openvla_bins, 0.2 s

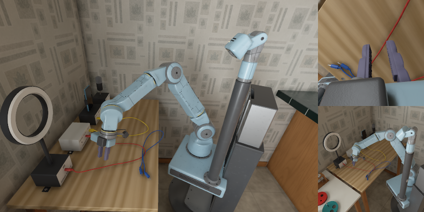R -226 212 675, -18 97 14, -88 -22 42, 24. Base. Camera 631, 5 -87 -49

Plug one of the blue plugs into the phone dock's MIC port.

142 128 131 130 103 116 84 128 128 128
